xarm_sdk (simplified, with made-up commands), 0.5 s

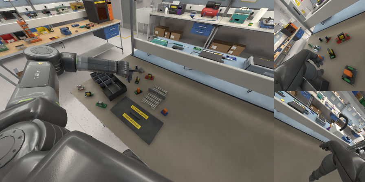R 381 -417 1176, 0 0 -100, 88 -48 0, 96, tips 15 -12 123, 21 106 124, 4 106 125, -13 107 122, -28 104 102. L 519 290 944, 6 3 -100, -93 -37 -6, 11, tips 15 -34 125, 24 -59 126, 6 -60 126, -10 -40 66, -22 -39 59. Base. Head 23 49. Camera 70 31 1423, 59 26 -76, 40 -92 -1
right.set_servo_cartesian([381.1, -417.3, 1175.8, 179.9, -0.2, 61.6])
right.set_gripper_position(850)
right.move_thumb(15.0, -12.0, 123.1)
right.move_index(21.1, 105.7, 124.2)
right.move_middle(4.0, 106.3, 125.3)
right.move_ring(-12.5, 106.7, 121.6)
right.move_little(-28.1, 104.4, 102.2)
left.set_servo_cartesian([519.3, 290.1, 943.9, -176.4, 0.2, -68.4])
left.set_gripper_position(97)
left.move_thumb(14.8, -33.8, 124.8)
left.move_index(23.6, -59.5, 125.7)
left.move_middle(6.3, -60.0, 125.7)
left.move_ring(-9.7, -40.3, 65.8)
left.move_little(-21.6, -39.4, 59.4)
base.move(0.0, 0.0, 0.0)
head.move(23.5, 49.0)

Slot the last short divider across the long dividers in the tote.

right.set_servo_cartesian([381.2, -418.0, 1174.6, 180.0, -0.3, 61.6])
left.set_servo_cartesian([524.4, 137.3, 942.4, -176.5, 0.2, -94.2])
left.set_gripper_position(95)
left.move_thumb(14.7, -34.0, 124.7)
left.move_index(23.7, -59.4, 125.7)
left.move_middle(6.3, -59.9, 125.7)
left.move_ring(-9.8, -40.2, 65.6)
left.move_little(-20.9, -39.5, 58.5)
base.move(0.0, 0.2, 0.0)
